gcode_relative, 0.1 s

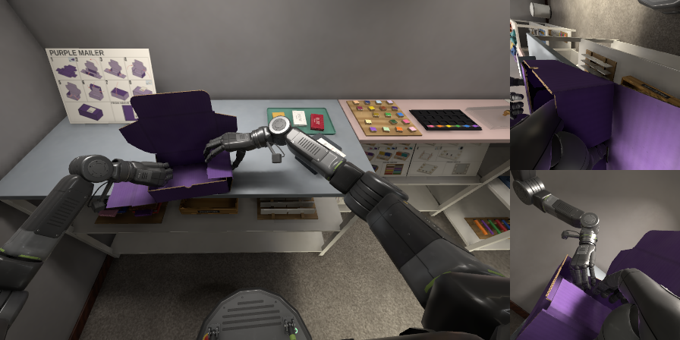R 538 68 860, -2 55 -83, -3 83 55, 76, tips 17 3 126, 20 92 127, 4 96 125, -13 94 122, -28 95 107. L 544 284 799, 70 5 -71, 20 94 27, 0, tips 17 -43 123, 16 -56 126, 4 -50 123, -12 -51 120, -27 -50 109. Base. Head -5 47. Camera 104 -8 1341, 63 -6 -77, -8 -100 0

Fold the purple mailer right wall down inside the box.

T1 G91 G1 X0.1 Y0.9 Z0.0 A-0.2 B0.0 C0.3 S59.4
T1 M100 (thumb) 0.1 1.2 -0.2
T1 M100 (index) 0.0 -1.0 -0.1
